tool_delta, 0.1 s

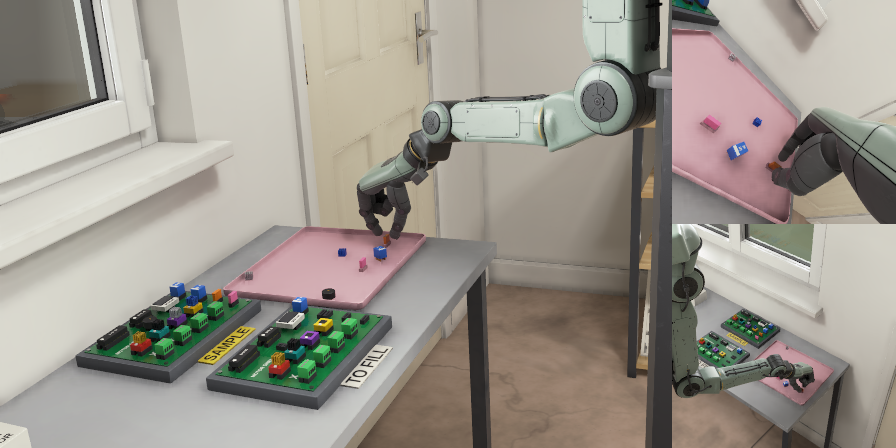R 48 538 1543, 2 97 23, -87 -10 49, 4, tips 19 40 149, 21 73 150, 8 52 89, -13 48 80. Camera 576, -3 32 95, 100 9 0

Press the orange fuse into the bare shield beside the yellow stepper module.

R501499508500500500496t500505500i500496500m500500500r500500500
